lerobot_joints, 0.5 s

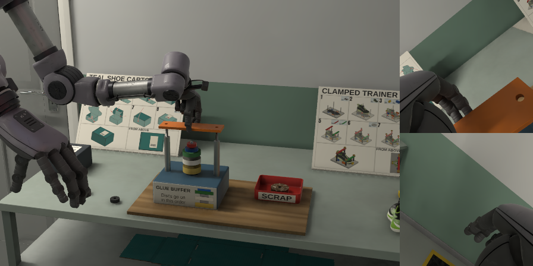R joints 8 35 122 30 -88 18, 487 -386 390, 0 0 -100, 100 0 0, 96, tips 15 -12 123, 26 105 124, 5 106 125, -16 106 122, -40 102 103. L joints 20 4 78 -34 -96 84, 508 407 244, 0 0 -100, -1 -100 0, 47, tips 15 -16 124, 23 -78 125, 5 -78 125, -12 -43 56, -28 -40 50. Torso joints 736. Base. Camera 918 -1102 763, -23 91 -33, 97 25 0
{"right_j1.pos": 7.5, "right_j2.pos": 35.3, "right_j3.pos": 122.2, "right_j4.pos": 30.2, "right_j5.pos": -87.8, "right_j6.pos": 18.0, "right_grip.pos": 100, "right_thumb_x.pos": 15.0, "right_thumb_y.pos": -12.1, "right_thumb_z.pos": 123.1, "right_index_x.pos": 25.9, "right_index_y.pos": 105.4, "right_index_z.pos": 124.4, "right_middle_x.pos": 5.0, "right_middle_y.pos": 106.3, "right_middle_z.pos": 125.3, "right_ring_x.pos": -16.1, "right_ring_y.pos": 106.2, "right_ring_z.pos": 121.7, "right_little_x.pos": -39.7, "right_little_y.pos": 102.0, "right_little_z.pos": 103.2, "left_j1.pos": 20.5, "left_j2.pos": 3.8, "left_j3.pos": 77.6, "left_j4.pos": -33.7, "left_j5.pos": -95.7, "left_j6.pos": 84.3, "left_grip.pos": 49, "left_thumb_x.pos": 14.7, "left_thumb_y.pos": -16.3, "left_thumb_z.pos": 124.2, "left_index_x.pos": 23.3, "left_index_y.pos": -78.0, "left_index_z.pos": 125.1, "left_middle_x.pos": 5.0, "left_middle_y.pos": -78.0, "left_middle_z.pos": 125.1, "left_ring_x.pos": -11.7, "left_ring_y.pos": -42.6, "left_ring_z.pos": 55.9, "left_little_x.pos": -27.7, "left_little_y.pos": -40.0, "left_little_z.pos": 50.4, "t1.pos": 736.2, "forward.pos": 0.0, "left.pos": 0.0, "turn_left.pos": 0.0}

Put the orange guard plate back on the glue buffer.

{"right_j1.pos": 7.5, "right_j2.pos": 35.3, "right_j3.pos": 122.2, "right_j4.pos": 30.2, "right_j5.pos": -87.9, "right_j6.pos": 17.9, "right_grip.pos": 100, "right_thumb_x.pos": 15.0, "right_thumb_y.pos": -12.0, "right_thumb_z.pos": 123.1, "right_index_x.pos": 25.9, "right_index_y.pos": 105.4, "right_index_z.pos": 124.4, "right_middle_x.pos": 5.0, "right_middle_y.pos": 106.3, "right_middle_z.pos": 125.3, "right_ring_x.pos": -16.1, "right_ring_y.pos": 106.2, "right_ring_z.pos": 121.8, "right_little_x.pos": -39.7, "right_little_y.pos": 102.0, "right_little_z.pos": 103.2, "left_j1.pos": 20.3, "left_j2.pos": 3.7, "left_j3.pos": 76.4, "left_j4.pos": -33.7, "left_j5.pos": -94.5, "left_j6.pos": 85.1, "left_grip.pos": 33, "left_thumb_x.pos": 17.7, "left_thumb_y.pos": -37.3, "left_thumb_z.pos": 120.2, "left_index_x.pos": 22.4, "left_index_y.pos": -66.8, "left_index_z.pos": 123.4, "left_middle_x.pos": 5.0, "left_middle_y.pos": -66.7, "left_middle_z.pos": 122.2, "left_ring_x.pos": -11.6, "left_ring_y.pos": -42.6, "left_ring_z.pos": 55.8, "left_little_x.pos": -27.3, "left_little_y.pos": -39.3, "left_little_z.pos": 50.9, "t1.pos": 736.2, "forward.pos": 0.1, "left.pos": 0.0, "turn_left.pos": 0.0}
